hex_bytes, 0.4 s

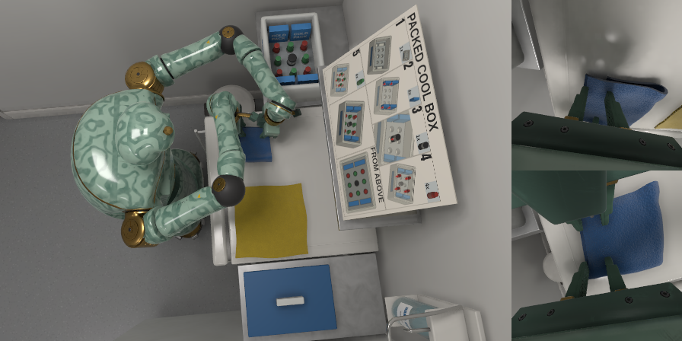R -49 1245 414, 27 96 -6, 3 -7 -100, 29. L 25 1246 409, -26 96 -7, 2 -7 -100, 29. Base. Camera 1277, 0 98 21, 100 0 0

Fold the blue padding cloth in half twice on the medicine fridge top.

7FC804836800800800BC380A7FA83C800800800BB6800800800
